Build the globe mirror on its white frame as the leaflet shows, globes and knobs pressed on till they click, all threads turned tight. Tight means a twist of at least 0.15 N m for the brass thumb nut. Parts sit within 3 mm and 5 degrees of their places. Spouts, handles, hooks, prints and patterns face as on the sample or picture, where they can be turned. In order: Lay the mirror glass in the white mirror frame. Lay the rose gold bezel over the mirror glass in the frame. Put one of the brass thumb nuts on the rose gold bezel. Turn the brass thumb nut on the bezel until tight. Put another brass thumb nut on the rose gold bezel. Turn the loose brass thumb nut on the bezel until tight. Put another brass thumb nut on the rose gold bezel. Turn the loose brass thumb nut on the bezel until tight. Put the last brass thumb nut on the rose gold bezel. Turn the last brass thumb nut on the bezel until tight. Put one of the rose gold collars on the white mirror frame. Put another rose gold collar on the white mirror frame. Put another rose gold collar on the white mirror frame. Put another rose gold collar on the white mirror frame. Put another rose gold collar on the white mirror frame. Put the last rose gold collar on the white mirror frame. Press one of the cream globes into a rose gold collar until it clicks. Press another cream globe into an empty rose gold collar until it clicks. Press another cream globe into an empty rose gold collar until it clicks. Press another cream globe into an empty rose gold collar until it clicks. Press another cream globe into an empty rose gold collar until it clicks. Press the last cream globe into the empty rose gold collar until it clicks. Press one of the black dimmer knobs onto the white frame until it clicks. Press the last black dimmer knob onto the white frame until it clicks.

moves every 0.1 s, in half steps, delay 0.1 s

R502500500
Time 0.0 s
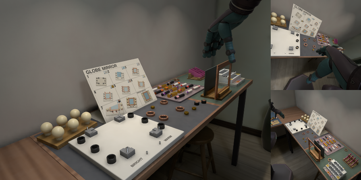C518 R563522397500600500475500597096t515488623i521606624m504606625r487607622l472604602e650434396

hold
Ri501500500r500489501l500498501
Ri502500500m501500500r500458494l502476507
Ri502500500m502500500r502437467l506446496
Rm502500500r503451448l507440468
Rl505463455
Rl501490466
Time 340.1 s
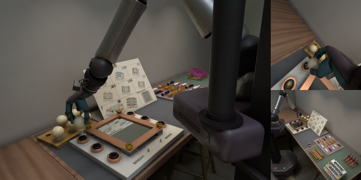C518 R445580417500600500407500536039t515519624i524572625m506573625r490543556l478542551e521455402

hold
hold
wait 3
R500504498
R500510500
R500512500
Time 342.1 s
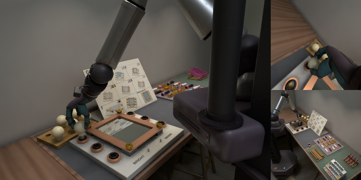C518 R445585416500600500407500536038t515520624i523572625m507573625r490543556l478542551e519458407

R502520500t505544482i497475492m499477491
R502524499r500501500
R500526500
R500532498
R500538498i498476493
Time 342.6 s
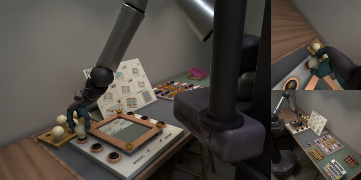C518 R445587417500600500407500536038t515518624i523571625m506571625r490543556l478542551e518461410

R502536499
R503536497
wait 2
R505524497
R505514497
R505504497
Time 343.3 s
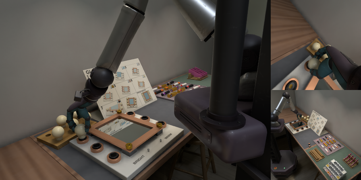C518 R445587417500600500407500536038t515518624i524570625m506570624r490543556l478542551e517461410

R505494497
R505492495
hold
R503494497
hold
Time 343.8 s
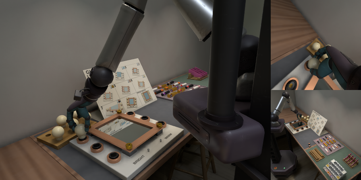C518 R445587417500600500407500536037t515519624i524571625m506571625r490543556l478542551e518460409

hold
R503496497t503535489i498482495m499483494
R503498497t501512498i499494499m500494498
Rt500499500i500501500m500501500
Rt500497500i500503500m501503500
Rt500496500i500505500m500504500
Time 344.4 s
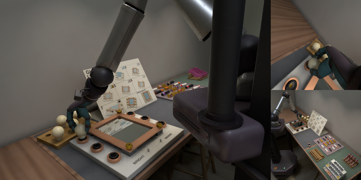C518 R445587416500600500407500536043t515516624i524574626m506574625r490543556l478542551e518460409

R502496499t501490500i500512500m500512500r500498503l501498504
R499474504t500493500i500508500m500512500r500499503l500499503
R493452511t500497500m500505500r500498506l501498505
R474442530t500501500m500499500r500499503l500500503
R451448554r500500502l500500503
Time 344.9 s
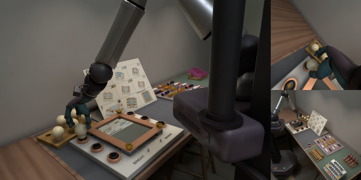C518 R443581418500600500407500536059t515510624i524583626m506584626r490541562l478540556e519457402

R429466575t500501500r500500502l500500502
R416484586
R413498591r500500502l501500501
R414506594r500500502l501500501
R416512594
